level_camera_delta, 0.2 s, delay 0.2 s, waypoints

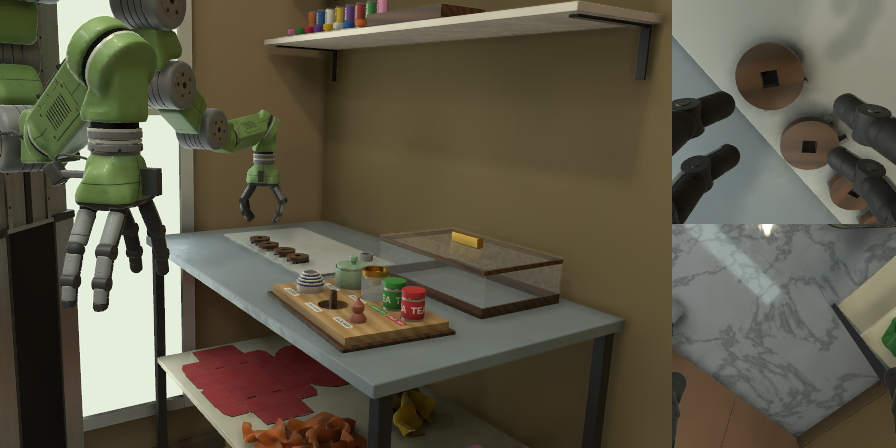R -249 219 736, 0 100 0, 19 0 98, 126, tips 18 -74 147, 18 74 147, -18 74 147, -18 -74 147. L -196 338 1799, 0 100 -1, 99 0 -10, 57, tips 19 36 147, 18 -37 146, -18 -36 146, -18 37 146. Base. Camera 429, 1 19 98, 100 -3 0

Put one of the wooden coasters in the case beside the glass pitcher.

R500500500 L488526518501503500501t500500500i500500500m500500500r500500500 B500500500
